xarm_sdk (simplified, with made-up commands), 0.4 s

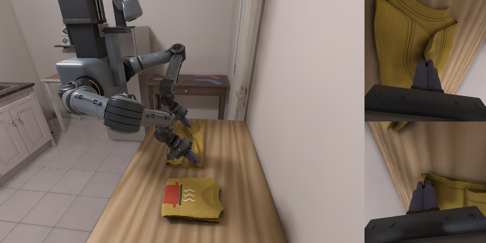R 508 -177 32, 71 0 -70, -70 0 -71, 4. L 438 135 45, 57 0 -82, 82 0 57, 4. Base. Camera 543 -886 624, -12 87 -47, 99 13 -2
right.set_servo_cartesian([508.3, -177.0, 32.1, -134.4, 0.0, -90.2])
right.set_gripper_position(36)
left.set_servo_cartesian([437.6, 135.1, 45.1, 145.0, -0.3, 90.1])
left.set_gripper_position(34)
base.move(0.0, 0.0, 0.0)

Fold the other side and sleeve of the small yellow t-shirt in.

right.set_servo_cartesian([494.8, -176.8, 31.7, -133.1, 0.0, -90.1])
right.set_gripper_position(48)
left.set_servo_cartesian([429.5, 134.7, 42.4, 144.4, 0.0, 90.1])
left.set_gripper_position(50)
